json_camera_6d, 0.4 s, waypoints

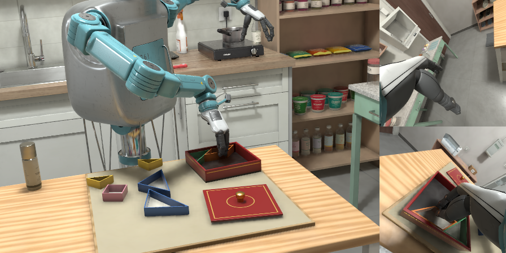R 104 82 1651, 8 95 31, 27 27 -92, 0, tips 15 39 124, 24 51 126, 7 53 125. L 270 -360 2071, 6 95 31, -87 -10 48, 96, tips 15 12 123, 21 -106 124, 4 -106 125. Base. Camera 641, -6 -95 -31
{"right": {"position": [0.104, 0.082, 1.651], "rotation": [0.958, -0.162, 0.236, 0.273, 0.273, -0.922], "gripper": 0.000, "thumb": [0.015, 0.039, 0.124], "index": [0.024, 0.051, 0.126], "middle": [0.007, 0.053, 0.125]}, "left": {"position": [0.270, -0.360, 2.071], "rotation": [-0.483, 0.300, -0.823, -0.873, -0.100, 0.477], "gripper": 0.096, "thumb": [0.015, 0.012, 0.123], "index": [0.021, -0.106, 0.124], "middle": [0.004, -0.106, 0.125]}, "base": [0.000, 0.000, 0.000]}

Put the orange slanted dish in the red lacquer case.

{"right": {"position": [0.105, 0.083, 1.652], "rotation": [0.958, -0.162, 0.235, 0.273, 0.273, -0.922], "gripper": 0.000, "thumb": [0.018, 0.052, 0.120], "index": [0.022, 0.045, 0.123], "middle": [0.006, 0.047, 0.122]}, "left": {"position": [0.270, -0.360, 2.071], "rotation": [-0.484, 0.300, -0.822, -0.873, -0.100, 0.477], "gripper": 0.096, "thumb": [0.015, 0.012, 0.123], "index": [0.021, -0.106, 0.124], "middle": [0.004, -0.106, 0.125]}, "base": [0.000, 0.000, 0.000]}
